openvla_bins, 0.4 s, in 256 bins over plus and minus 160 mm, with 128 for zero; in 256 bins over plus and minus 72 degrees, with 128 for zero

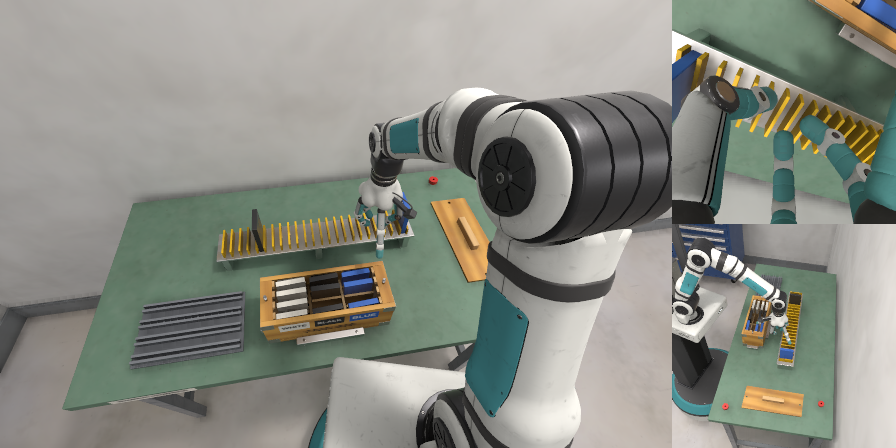R 105 -11 802, -2 62 78, -95 -26 19, 28, tips 0 -22 146, 113 -36 129, 13 18 147, -13 17 147, -110 -36 132. Base. Camera 826, 0 -62 -79

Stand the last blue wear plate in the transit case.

180 83 148 129 108 102 45 128 128 128 128 128 128 128 128 128 128 128 128 128 128 128 128 128 128
